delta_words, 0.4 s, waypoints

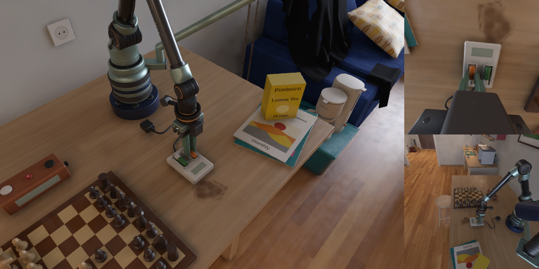R -42 669 558, 0 100 0, -70 0 -72, 12. Camera 710, -1 73 68, 100 1 0

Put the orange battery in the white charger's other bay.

R up 4 open 15
